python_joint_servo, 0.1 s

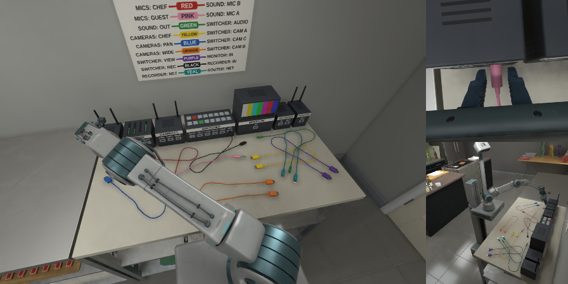R joints -50 70 -17 47 -4 46 49, 662 482 53, 43 -1 -90, 0 -100 1, 28. Torso joints 587. Base. Camera 1 135 737, 66 -13 -74, -20 -98 0
arm.servo_j([-0.876, 1.226, -0.296, 0.822, -0.069, 0.799, 0.860])
arm.gripper.move(0.028)
torso.move(0.587)
base.move(0.000, 0.000, 0.000)

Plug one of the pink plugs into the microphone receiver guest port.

arm.servo_j([-0.880, 1.225, -0.299, 0.824, -0.070, 0.800, 0.865])
arm.gripper.move(0.031)
